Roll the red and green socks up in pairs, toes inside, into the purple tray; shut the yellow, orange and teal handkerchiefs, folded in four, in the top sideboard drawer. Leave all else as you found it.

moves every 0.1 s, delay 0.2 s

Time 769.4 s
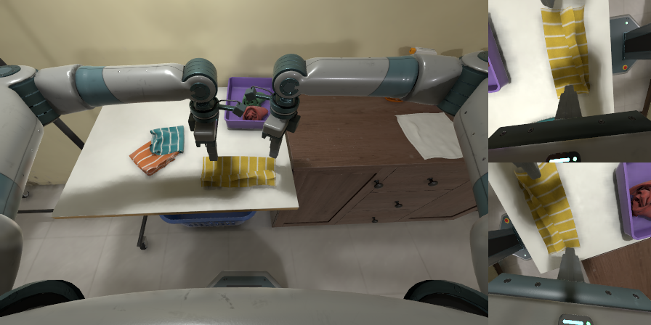C556 R519638351499600495540505591000e602562335 L474639349499600495499495400000e392568334 E500556

R491512500499477501500 L510511500498500500500
R491521500500478501500 L510520499
R490529500500479501500 L510529499
R493530500500486501500 L507530499
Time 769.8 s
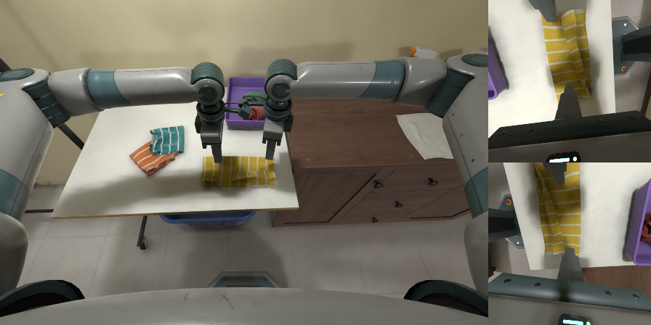C556 R516643352500600493514507599000e598565336 L478643349499600493499493400000e396571335 E500556

R496525499 L504524499
R499514499500498500500 L501515499
hold
hold
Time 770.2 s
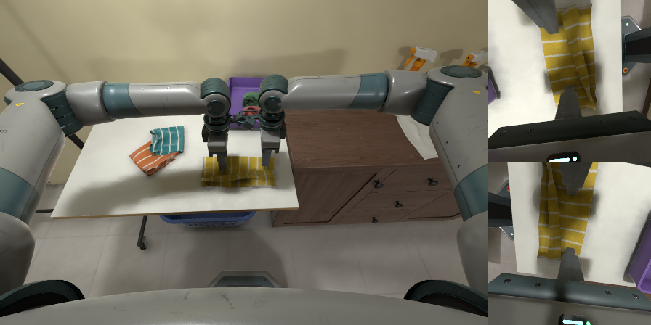C556 R515653352500600493501507600000e596571336 L480653349499600493499493400000e398577335 E500556

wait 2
R500500499
R500501499
R500502499
L500500499
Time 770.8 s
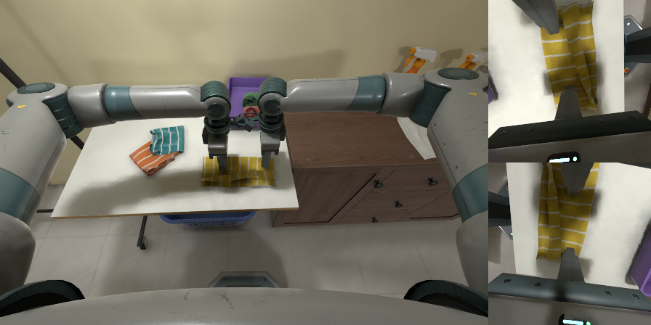C556 R515653352500600493501507600000e596571336 L479653349499600493499493400000e398577335 E500556

R500502499
hold
R500503497 L500499497
R500502494 L500500495
R500502492500500500514 L500500492500500500514
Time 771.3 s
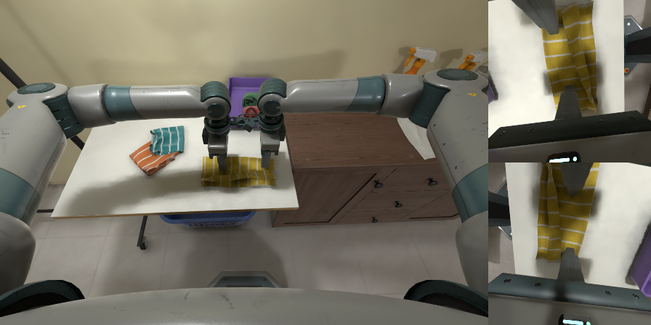C556 R515653352500600493501507600000e596571336 L479653349499600493499493400000e398578335 E500556

R500501490500500500512 L500499491500500500512
R501501490500500500510 L500499490500500500524
R501501489 L499500491
R501501490500500500512 L499500491500500500524
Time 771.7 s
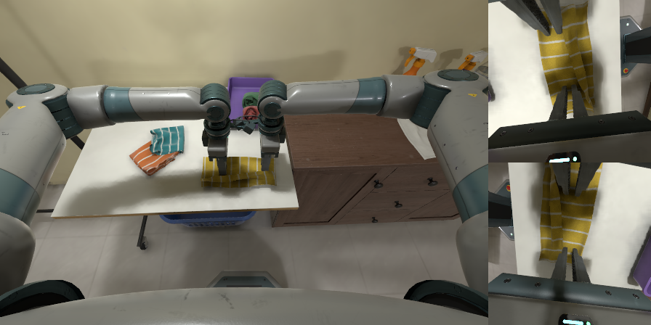C556 R514653349500600494501506600024e596571336 L480653346499600493499493400012e397578335 E500556

R501501489 L500500491
R500501490499500500511 L500500491500500500512
R500501490 L500499490
R501501490499500500512 L500499490499500500512
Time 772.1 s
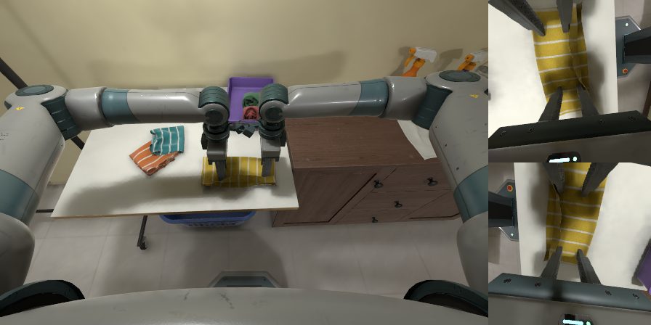C556 R514653346500600494501506600048e597572336 L479653344499600493499493400048e397578334 E500556

R501501489 L500499490
R501502491499500500512 L500500492499500500512
L500500495500500500500
R500501497 L500500498
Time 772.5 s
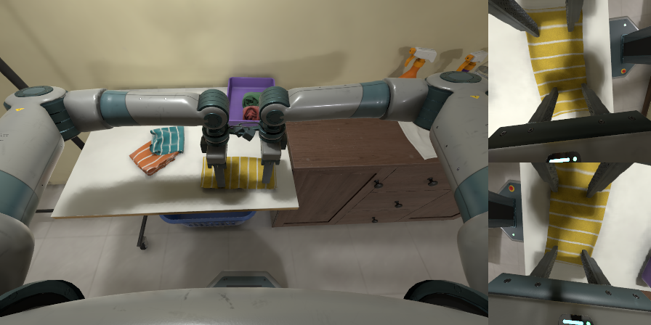C556 R514653344500600494501506600072e598572335 L479653341499600493499493400072e396579334 E500556

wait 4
L500499499
R501502498
hold
hold
hold
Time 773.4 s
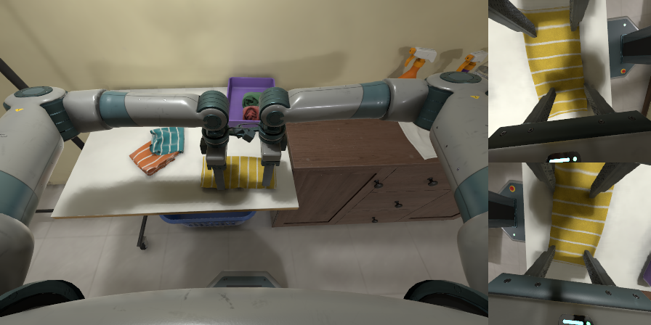C556 R514653343500600494501506600072e598572335 L479653340499600493499493400072e396579334 E500556

R500501498
hold
hold
R500502498
hold
hold
R501501497
hold
hold
R500502498
hold
hold
hold
R500501498
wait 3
R500502498
hold
hold
R500501498
hold
hold
R500502498
hold
hold
R500501498
hold
hold
